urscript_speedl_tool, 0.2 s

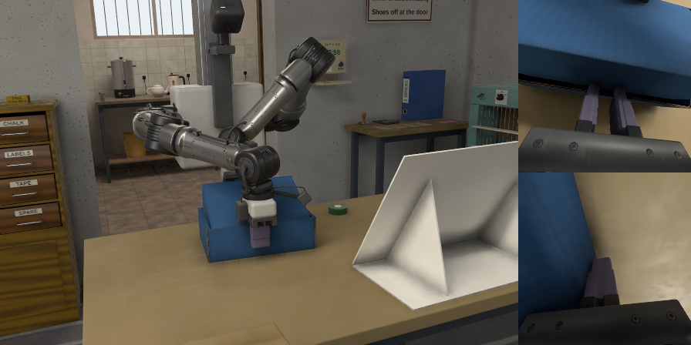R -11 388 936, 0 100 1, 25 1 -97, 0. L -46 347 1117, 18 71 -69, -97 0 -25, 18. Base. Camera 431, -1 24 97, 100 3 0

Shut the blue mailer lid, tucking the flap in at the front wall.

speedl(in_tool([0.000, 0.000, 0.006, 0.00, 0.00, 0.00]), a=5) # right
rq_move(254) # right
speedl(in_tool([-0.018, 0.002, 0.006, 0.00, 0.00, 0.00]), a=5) # left
rq_move(204) # left
set_base([0.000, 0.000, 0.00])
